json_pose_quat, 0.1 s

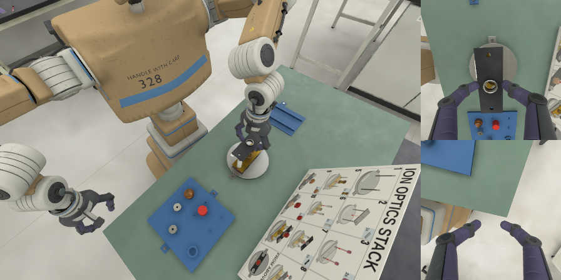R 320 -407 79, 0 0 -100, 35 -94 0, 35, tips 0 -26 146, 0 25 147. L 435 75 122, -1 0 -100, 99 15 -1, 39, tips 0 27 145, 0 -28 146. Base. Camera 621 -205 663, -44 30 -85, 63 78 -5
{"right": {"position": [0.320, -0.407, 0.079], "rotation": [0.000, -0.984, -0.176, 0.002], "gripper": 0.035, "thumb": [0.000, -0.026, 0.146], "index": [0.000, 0.025, 0.147]}, "left": {"position": [0.435, 0.075, 0.122], "rotation": [0.005, -0.651, -0.759, 0.005], "gripper": 0.039, "thumb": [0.000, 0.027, 0.145], "index": [0.000, -0.028, 0.146]}, "base": [0.000, 0.000, 0.000]}

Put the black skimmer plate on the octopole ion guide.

{"right": {"index": [0.000, 0.026, 0.147]}, "left": {"position": [0.442, 0.076, 0.115], "rotation": [0.004, -0.653, -0.757, 0.002], "gripper": 0.024, "thumb": [0.000, -0.002, 0.132], "index": [0.000, 0.016, 0.124]}}
